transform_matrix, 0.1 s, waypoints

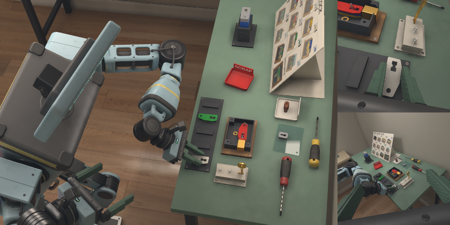R 403 -263 1255, 54 79 -29, 82 -57 -1, 110. L 533 65 869, 77 0 -64, 1 -100 0, 26. Base. Camera 765 -792 2355, -20 55 -81, 97 22 -9
right matrix: 0.167 0.824 0.542 0.403 0.233 -0.567 0.790 -0.263 0.958 -0.005 -0.286 1.255; gripper: 0.110
left matrix: 0.639 0.005 0.770 0.533 0.004 -1.000 0.004 0.065 0.770 0.001 -0.639 0.869; gripper: 0.026
base: 0.000 0.000 0.000

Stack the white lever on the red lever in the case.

right matrix: 0.165 0.827 0.537 0.403 0.240 -0.562 0.792 -0.263 0.957 -0.002 -0.291 1.255
left matrix: 0.636 -0.004 0.772 0.538 -0.002 -1.000 -0.003 0.066 0.772 0.000 -0.636 0.877; gripper: 0.000
